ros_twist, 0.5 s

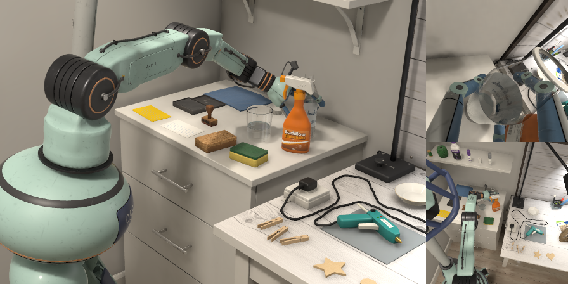R 526 598 90, 88 -5 -47, -4 -100 2, 66, tips 0 -29 152, 35 22 150, -43 32 150. Camera 348 -1417 870, -6 91 -41, 100 7 2

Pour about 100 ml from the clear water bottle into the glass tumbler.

twist: {linear: {x: 0.000, y: -0.001, z: -0.004}, angular: {x: 0.00, y: 0.00, z: 0.00}}
gripper: {position: 0.051}
thumb: {thumb_x: 0.000, thumb_y: 0.000, thumb_z: 0.000}
index: {index_x: 0.000, index_y: 0.000, index_z: 0.000}
middle: {middle_x: 0.000, middle_y: 0.000, middle_z: 0.000}
